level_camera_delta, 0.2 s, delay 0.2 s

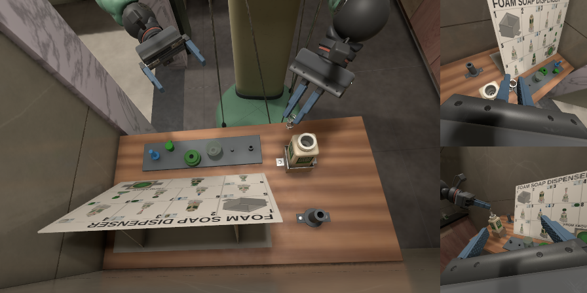R -149 461 381, 57 7 -82, -82 1 -57, 110. L 102 465 253, -53 61 -60, -75 0 66, 16. Camera 690, -11 92 37, 99 12 0

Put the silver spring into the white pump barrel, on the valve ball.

R500500500500500500500 L527503482500500500498
